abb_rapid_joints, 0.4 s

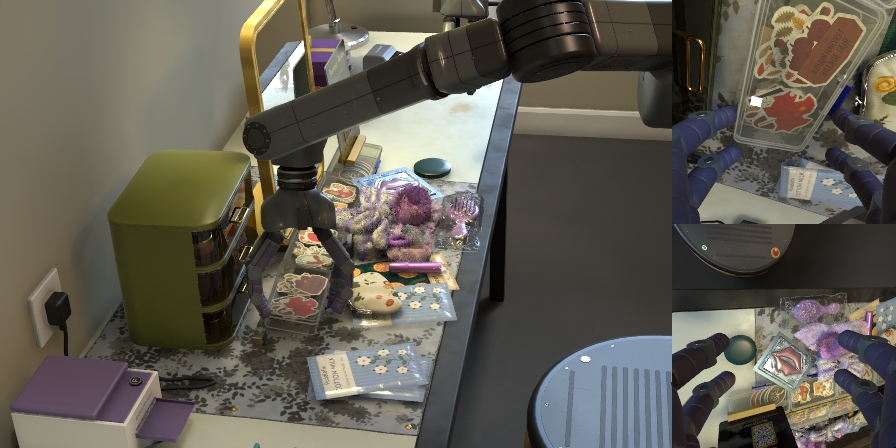R joints 96 58 -84 140 104 -76 -9, 438 -27 203, -1 32 -95, -2 95 32, 108, tips 22 -64 176, 22 64 176, -22 64 176, -22 -64 176. L joints -55 127 27 82 -79 68 -139, 624 475 46, -2 29 -96, -92 -38 -9, 93, tips 22 57 176, 22 -55 176, -22 -55 176, -22 55 176. Torso joints 531. Camera 209 1842 991, 22 -84 -50, -97 -22 -5
T_ROB_R: MoveAbsJ [96.5,58.2,-84.4,139.6,103.6,-75.8,-9.2], vmax, fine, tool0;
T_ROB_R: g_MoveTo 108.3;
T_ROB_R: Set_thumb [22.1,-63.6,176.3];
T_ROB_R: Set_index [22.1,63.9,176.0];
T_ROB_R: Set_middle [-22.1,63.9,176.0];
T_ROB_R: Set_ring [-22.1,-63.6,176.1];
T_ROB_L: MoveAbsJ [-54.6,127.1,27.5,82.2,-79.4,68.4,-138.9], vmax, fine, tool0;
T_ROB_L: g_MoveTo 93.2;
T_ROB_L: Set_thumb [22.0,57.2,176.3];
T_ROB_L: Set_index [22.1,-55.2,175.8];
T_ROB_L: Set_middle [-22.1,-55.5,175.6];
T_ROB_L: Set_ring [-22.1,55.4,175.6];
Set_torso [530.8];

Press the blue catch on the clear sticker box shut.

T_ROB_R: MoveAbsJ [96.4,58.2,-84.4,139.5,103.7,-75.8,-9.3], vmax, fine, tool0;
T_ROB_R: g_MoveTo 108.1;
T_ROB_R: Set_thumb [22.1,-64.1,175.9];
T_ROB_R: Set_index [22.1,64.0,175.6];
T_ROB_R: Set_middle [-22.1,64.0,175.6];
T_ROB_R: Set_ring [-22.1,-63.9,176.3];
T_ROB_L: MoveAbsJ [-55.5,134.2,26.3,83.3,-83.5,69.7,-138.1], vmax, fine, tool0;
T_ROB_L: g_MoveTo 88.4;
T_ROB_L: Set_thumb [22.5,54.0,176.3];
T_ROB_L: Set_index [22.1,-53.2,176.8];
T_ROB_L: Set_middle [-22.1,-56.0,175.5];
T_ROB_L: Set_ring [-22.1,55.7,175.6];
